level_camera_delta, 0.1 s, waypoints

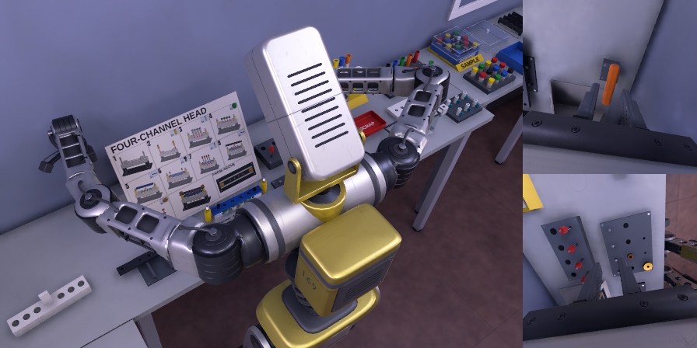R 183 1044 1051, 0 100 0, 56 0 -83, 27. L -457 1065 865, 0 100 0, -56 0 83, 34. Base. Camera 1216, 2 76 65, 100 -3 0

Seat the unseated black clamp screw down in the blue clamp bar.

R500500500499500500500 L499530501500500499500 B500500500
